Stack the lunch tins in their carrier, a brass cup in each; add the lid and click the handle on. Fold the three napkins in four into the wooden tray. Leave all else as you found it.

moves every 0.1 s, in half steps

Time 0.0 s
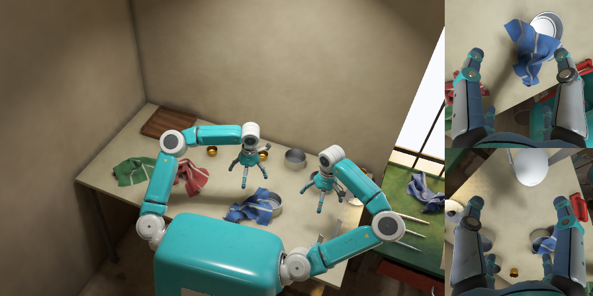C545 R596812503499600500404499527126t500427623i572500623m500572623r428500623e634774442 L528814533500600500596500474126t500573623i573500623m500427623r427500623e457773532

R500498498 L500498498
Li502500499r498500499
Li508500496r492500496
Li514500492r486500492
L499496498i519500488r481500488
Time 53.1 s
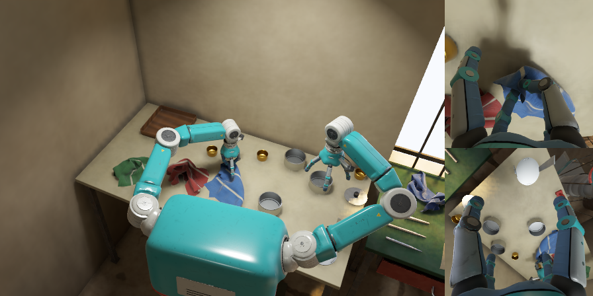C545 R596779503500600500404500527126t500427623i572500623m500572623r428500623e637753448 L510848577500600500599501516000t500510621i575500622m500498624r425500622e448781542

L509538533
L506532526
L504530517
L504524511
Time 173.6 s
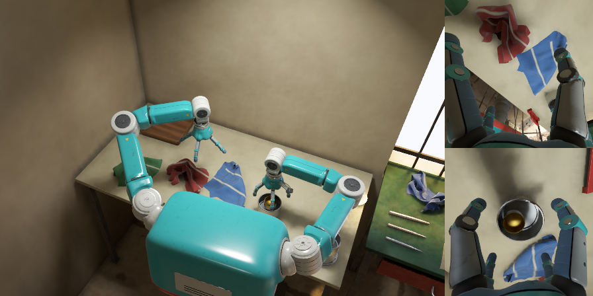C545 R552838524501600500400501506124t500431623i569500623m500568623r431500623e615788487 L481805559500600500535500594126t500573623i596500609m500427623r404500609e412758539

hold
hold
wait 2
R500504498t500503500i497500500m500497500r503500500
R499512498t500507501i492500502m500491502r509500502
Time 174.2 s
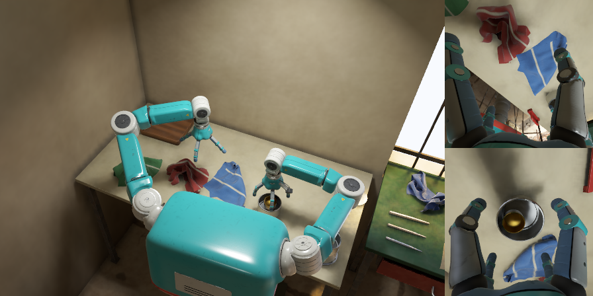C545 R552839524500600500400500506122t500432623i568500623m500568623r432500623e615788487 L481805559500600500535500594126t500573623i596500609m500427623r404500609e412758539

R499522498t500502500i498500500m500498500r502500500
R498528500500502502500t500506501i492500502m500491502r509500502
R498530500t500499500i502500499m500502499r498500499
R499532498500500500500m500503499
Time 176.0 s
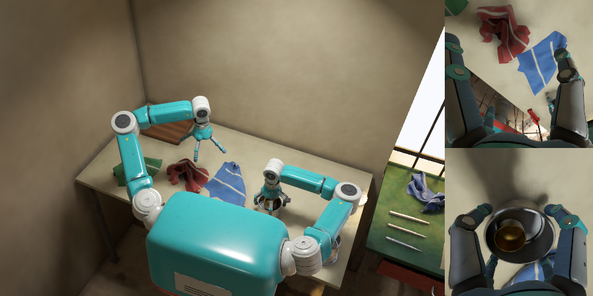C545 R552853524500600500400500507101t500441624i557500623m500556623r444500623e614796487 L481805559500600500535500594126t500573623i596500609m500427623r404500609e412758539

Ri495500500m500495500r505500500
Rt500503500i495500500m500499500r505500500
Rt500503499i501500500r501500500
Rt500504499i501500500
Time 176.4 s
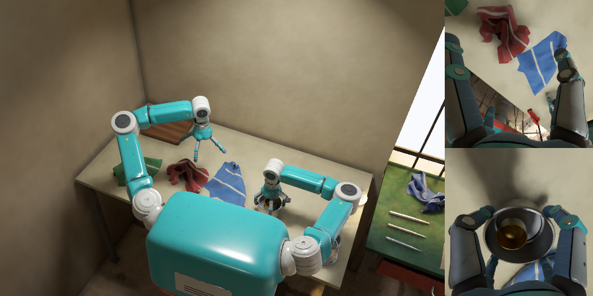C545 R552853524500600500400500507097t500445623i556500623m500555623r446500623e614796487 L481805559500600500535500594126t500573623i596500609m500427623r404500609e412758539

Rt500504500
Ri493500501m500493501r507500501
Rt500513500i478500499m500478499r522500499
Rt500522498i465500495m500464495r535500494
Rt500526497i462500493m500461493r538500492
Rt500525497
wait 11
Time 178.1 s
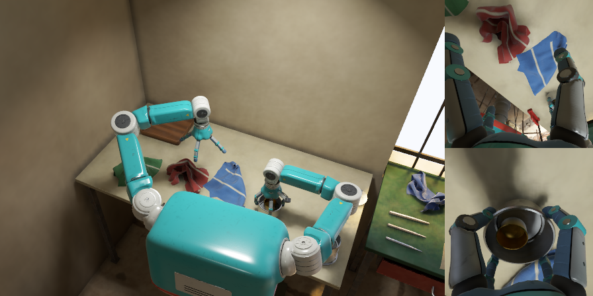C545 R552853524500600500400500507092t500447623i553500623m500553623r448500623e614796487 L481805559500600500535500594126t500573623i596500609m500427623r404500609e412758539

R500484498
R503466495
R506448493
R509438490
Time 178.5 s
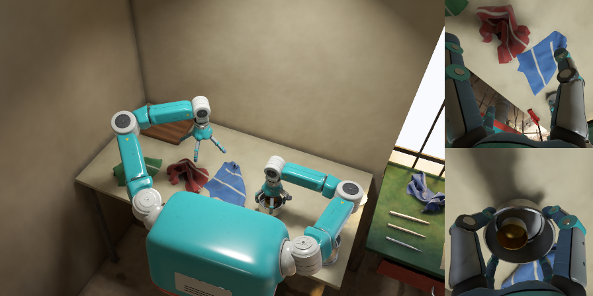C545 R553847523500600500400500507092t500447623i553500623m500553623r448500623e615793486 L481805559500600500535500594126t500573623i596500609m500427623r404500609e412758539

R509428490
R509424488
R513424487
R518426484
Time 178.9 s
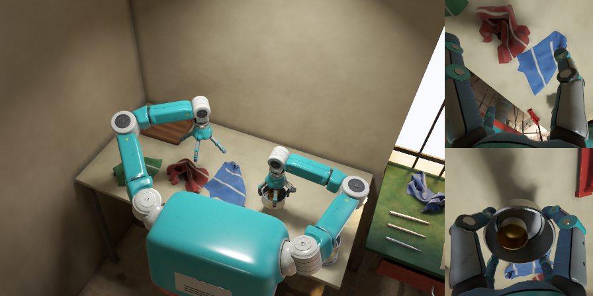C545 R555832521500600500400500507092t500447623i553500623m500553623r448500623e618784484 L481805559500600500535500594126t500573623i596500609m500427623r404500609e412758539

R524432475
R532440467e530458470
R540448460e537448455
R545456457e539454449
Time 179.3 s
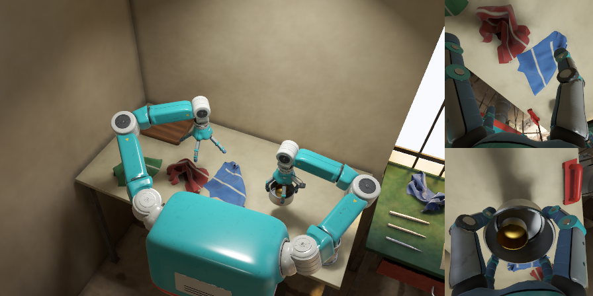C545 R562819515500600500400500507092t500447623i553500623m500553623r448500623e624775477 L481805559500600500535500594126t500573623i596500609m500427623r404500609e412758539

R546462453e541472446
R548466452m499463492e540482444
R551468450m499463492 L500498498
R549466450m499463493
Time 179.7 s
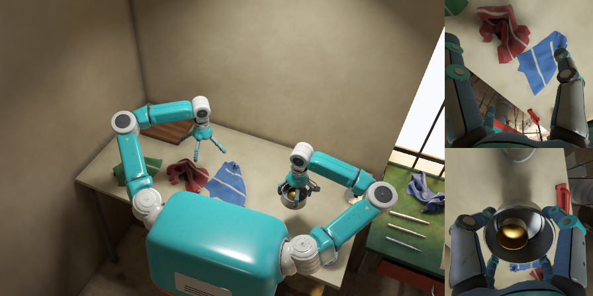C545 R573812504500600500400500506092t500447623i553500623m500553623r448500623e633770465 L481805559500600500535500594126t500573623i596500609m500427623r404500609e412758539

R548466452m499463493
R548468452m499463493
R549472450m499463493
R549476448m499463493
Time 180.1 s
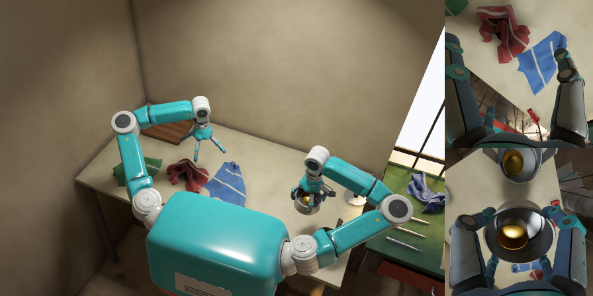C545 R583806494500600500400500506092t500447623i553500623m500553623r448500623e639766449 L481805559500600500535500594126t500573623i596500609m500427623r404500609e412758539

R550482446m499463493
R548488443m499463493
R547492441m499463493
R547496441m498463493
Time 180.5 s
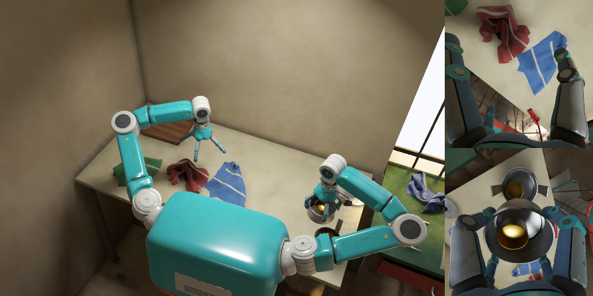C545 R594803482500600501400500506092t500447623i553500623m500553623r448500623e643765429 L481805559500600500535500594126t500573623i596500609m500427623r404500609e412758539

R541502446m498463493
R533506456m498463493
R519512474498500500500m498463493
R509516490m498463493
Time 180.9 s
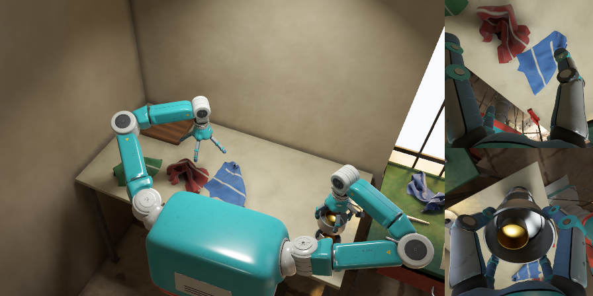C545 R601805473500600500400500506092t500447623i553500623m500553623r448500623e641763413 L481804559500600500535500594126t500573623i596500609m500427623r404500609e412758539

R502510499m498463493
Rm498463493
Rm498463493
Rm498463493
Rm498463493
R500500500m498463493
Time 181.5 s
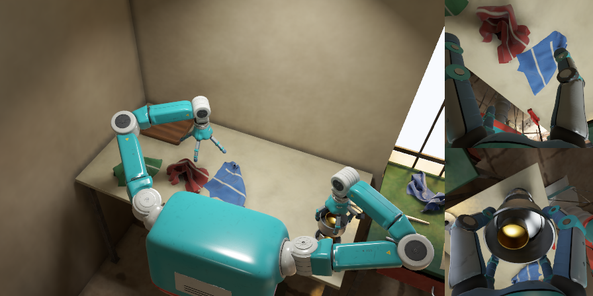C545 R602807473500600500400500506092t500447623i553500623m500553623r448500623e641763413 L481805559500600500535500594126t500573623i596500609m500427623r404500609e412758539

R500504500m498463493
R500508498m498463493
R500508498502500500500m498463493
R500508498m498463493
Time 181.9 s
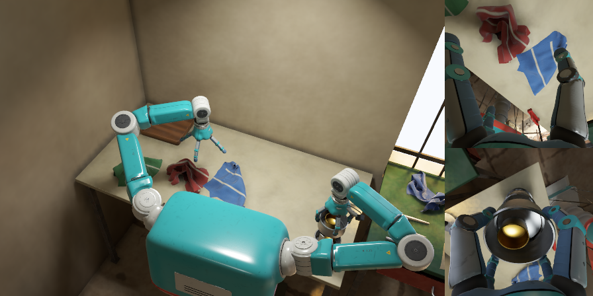C545 R602809473500600500400500506092t500447623i553500623m500553623r448500623e641763412 L481805559500600500535500594126t500573623i596500609m500427623r404500609e412758539

R499508498m498463493
R498508500m498463493
R500508500m498463493
R500508498m498463493
